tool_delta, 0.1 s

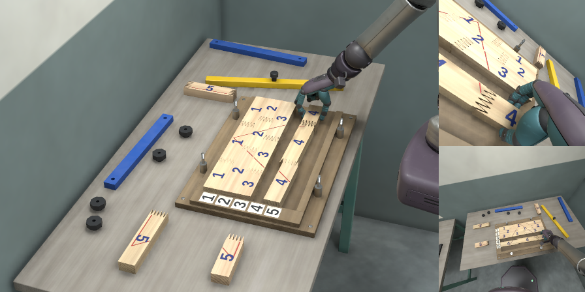R 248 1115 1689, 0 100 -1, -94 0 35, 35, tips 15 20 124, 24 71 125, 6 71 125, -10 42 56, -22 42 51. Base. Camera 1148, -1 59 81, 100 2 0

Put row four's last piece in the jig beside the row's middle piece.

R509500500500500500485t505540484i496478493m499479492r500501500l501500501
